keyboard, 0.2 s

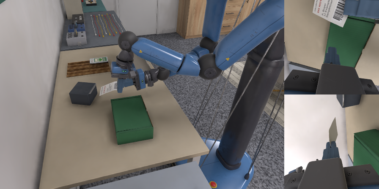R -115 538 835, -95 10 -29, 10 99 3, 0. L -105 493 728, -22 98 2, 95 21 22, 0. Base. Camera 1492, -1 58 81, 100 1 0

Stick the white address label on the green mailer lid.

R> d41 r1 s28 q4 x1
